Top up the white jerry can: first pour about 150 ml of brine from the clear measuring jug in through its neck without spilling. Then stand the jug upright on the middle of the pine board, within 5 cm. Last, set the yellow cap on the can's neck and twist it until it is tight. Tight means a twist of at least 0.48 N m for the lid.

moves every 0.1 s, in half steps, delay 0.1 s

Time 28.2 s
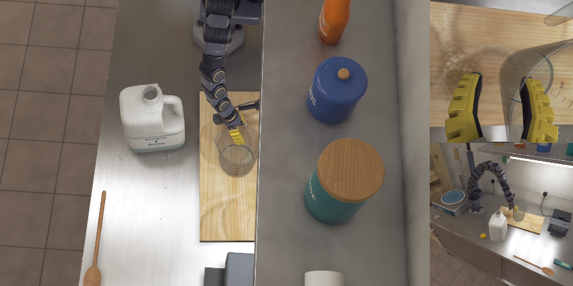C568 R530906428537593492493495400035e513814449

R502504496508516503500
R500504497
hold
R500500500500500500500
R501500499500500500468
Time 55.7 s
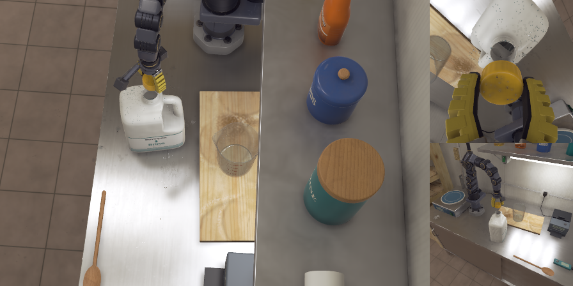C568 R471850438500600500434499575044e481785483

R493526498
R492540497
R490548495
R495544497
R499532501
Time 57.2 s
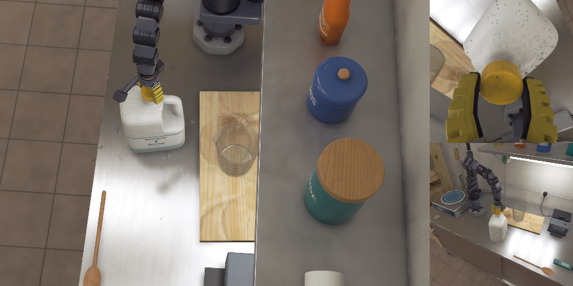C568 R469865437500600500434500575044e477792480

R500512500
R500510500
R500510500
R500510500
R500500500
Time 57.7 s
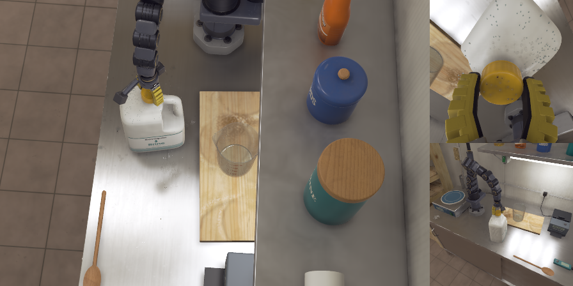C568 R469867438500600500434500575044e477793479

hold
hold
hold
hold
hold
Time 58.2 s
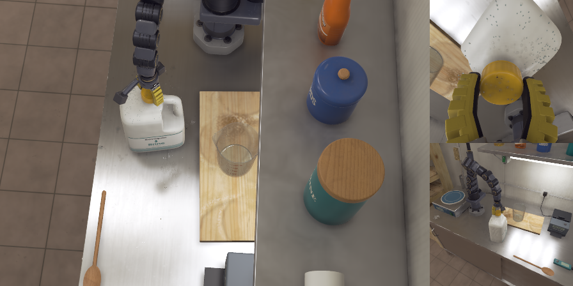C568 R469867438500600500434500575044e477793479

R500502500500506500500
R500506500500528500500
R500510500500552500500
R500510500500574500500
R500510500500588500500
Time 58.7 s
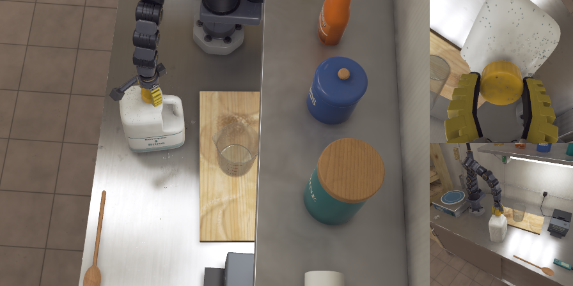C568 R469867437500600500456500590044e478792478

R500510500500594500500
R500510500500594500500
R500510500500594500500
R501510501501594499500
R501510501501594499500
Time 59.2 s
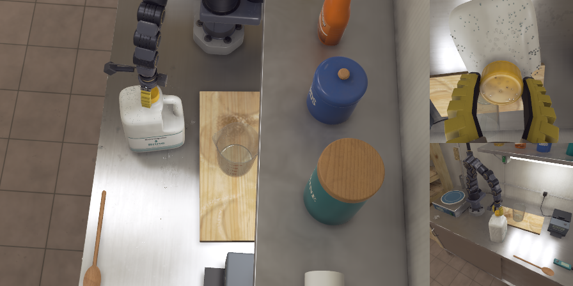C568 R469868437499600500540500592044e481790476

R501508501500594500500
R501510501500596500500
R501510501500594500500
R501510501500594500500
R501510501501594499500
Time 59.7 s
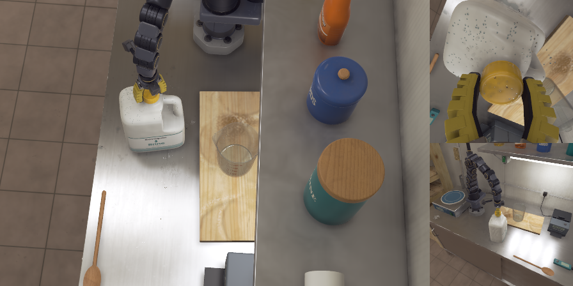C568 R469868437499600500596501528044e485788473

R501510501500594497500
R501510501499594499500
R501510501500594500500
R501512501501594499500
R501512501501594499500
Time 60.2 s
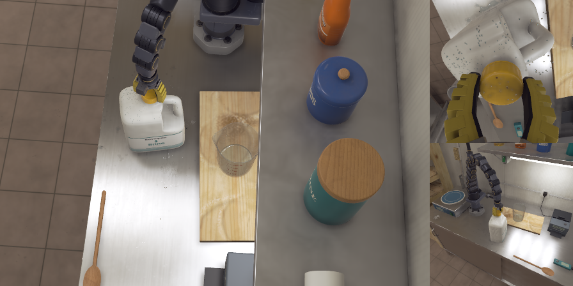C568 R469868437499600500583500445044e489788471

R503512500501596499500
R503510500501594499500
R503510500501594499500
R503510500499594499500
R501512501499584499500
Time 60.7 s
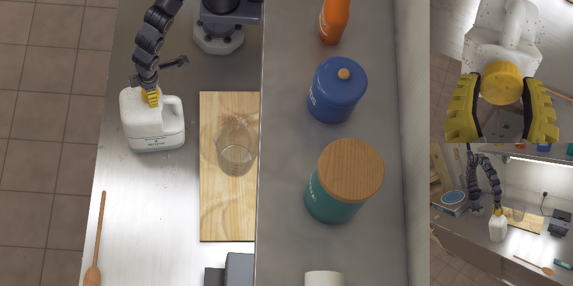C568 R469868438500600500511500401044e493789469

R501512501501566499500
R501510501501550499500
R501510501500538500500
R501510501500530500500
R501512501501526499500
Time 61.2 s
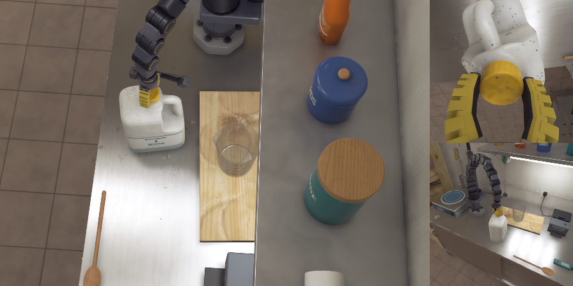C568 R469868438500600500461500408044e495790468

R501512501501524499500
R501510501500522500500
R501510501500520500500
R501510501501520499500
R501510501501518499500
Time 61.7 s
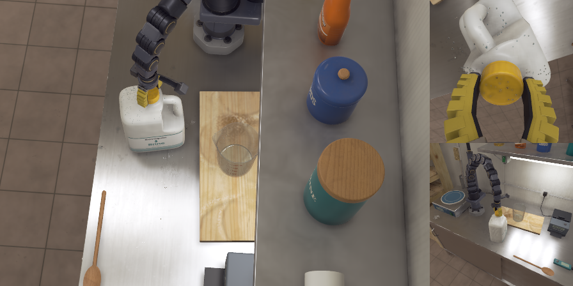C568 R469868438500600500446500416044e496790467

R501510501500514500500
R501510501500510500500
R500510500501510499500
R500510500501510499500
hold
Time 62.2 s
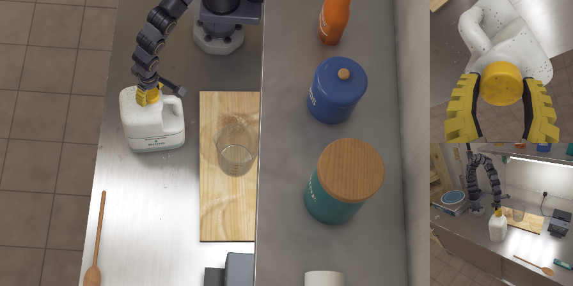C568 R469869438500600500439500421045e496791467

R501510501500508500500
R501510501500510500500
R500510500501508499500
R500510500501508499500
R501510501500510500500
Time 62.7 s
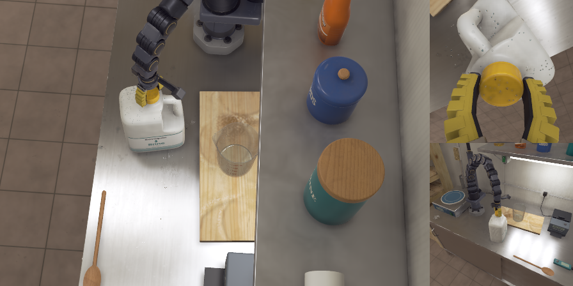C568 R469869438500600500435500424044e496791467

R501510501500510500500
R500510500501510499500
R500510500501514499500
R501510501500514500500
R501510501500512500500
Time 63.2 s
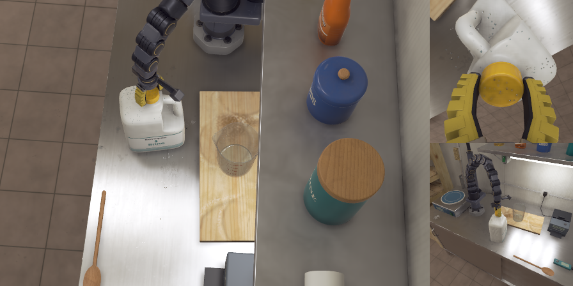C568 R469869438500600500430500429044e497791467

R500510500500510500500
R500510500501510499500
R500500500500498500500
hold
hold
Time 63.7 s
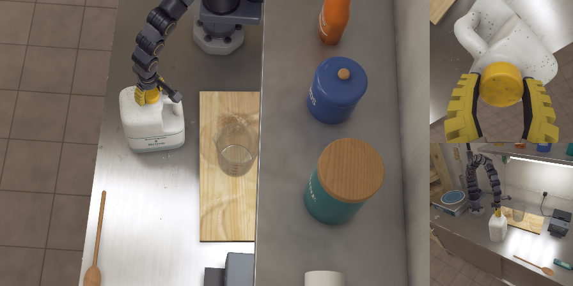C568 R469869438500600500428500430044e497791467

hold
hold
R500500500500500500522
hold
hold
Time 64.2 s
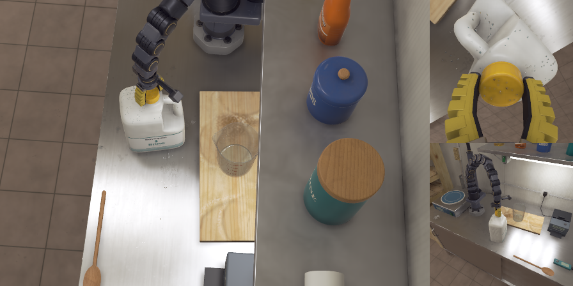C568 R469869438500600500428501431060e497791467

hold
hold
R500494500
R500484500500498500508
R500466500499500501500
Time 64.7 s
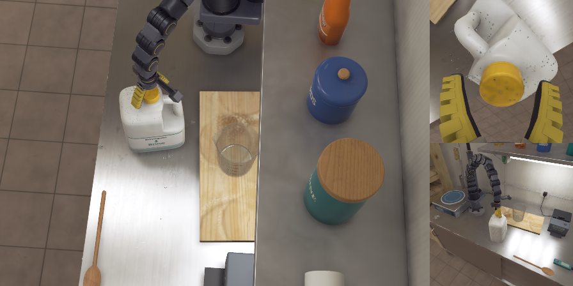C568 R469868438500600500428500430067e497790467

R503448503497500503510
R506440510490500506500
R510440518482500510500
R513448521478500511500
R512458519478500511500
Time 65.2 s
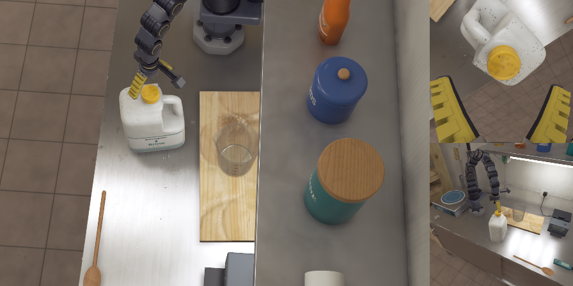C568 R470853440494599490429489431079e505781479

R508470515484500509500
R505482509491500505500
R504492504494500502500
R501498501
hold
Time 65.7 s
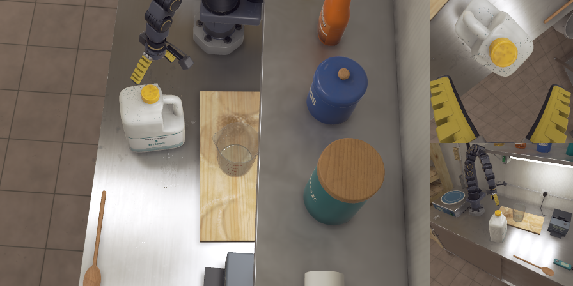C568 R472848443488597478430477433079e509778486

hold
hold
hold
hold
hold
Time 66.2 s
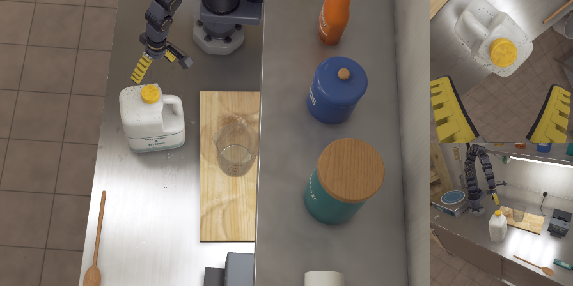C568 R472848443489597478430477433079e509778485

hold
hold
hold
hold
hold
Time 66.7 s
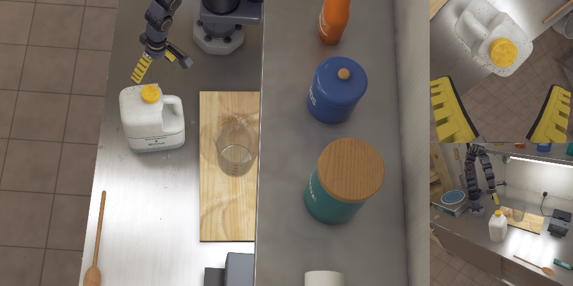C568 R472848443489597478430477433079e509778485

hold
hold
hold
hold
hold
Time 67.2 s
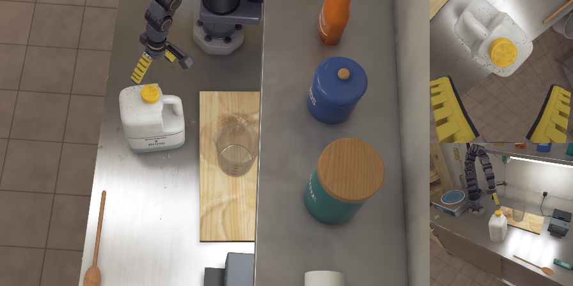C568 R472848443489597479430477433079e509778485

done
